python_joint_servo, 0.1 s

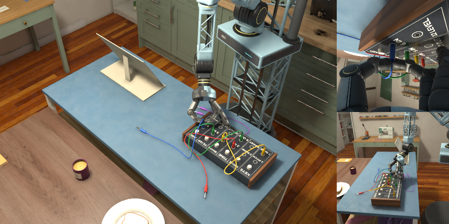R joints -14 39 5 137 -38 -41 -89, 567 305 101, 39 60 -70, -83 56 1, 1, tips 0 -15 156, 30 105 171, 0 10 159, -30 106 171. Torso joints 590. Base. Camera 1332 1197 1325, -38 -60 -70, -84 54 0
arm.servo_j([-0.249, 0.685, 0.093, 2.395, -0.664, -0.713, -1.561])
arm.gripper.move(0.001)
arm.move_thumb(0.000, -0.015, 0.156)
arm.move_index(0.030, 0.105, 0.171)
arm.move_middle(0.000, 0.010, 0.159)
arm.move_ring(-0.030, 0.106, 0.171)
torso.move(0.590)
base.move(0.000, 0.000, 0.000)

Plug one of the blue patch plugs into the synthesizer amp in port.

arm.servo_j([-0.241, 0.674, 0.097, 2.397, -0.677, -0.708, -1.550])
arm.gripper.move(0.040)
arm.move_thumb(0.000, -0.034, 0.159)
arm.move_index(0.030, 0.124, 0.157)
arm.move_middle(0.000, 0.032, 0.160)
arm.move_ring(-0.030, 0.120, 0.160)
